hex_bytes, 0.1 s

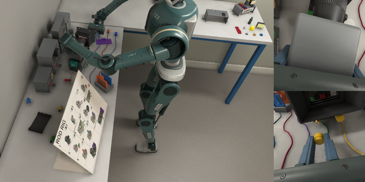R -187 1182 1391, -22 30 -93, -97 -1 22, 19. L -263 1124 1184, 10 89 45, 98 0 -21, 82. Base. Camera 1226, 8 77 63, 100 -10 0

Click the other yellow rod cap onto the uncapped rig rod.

800800800800800800FD48008008008008008005FA800800800
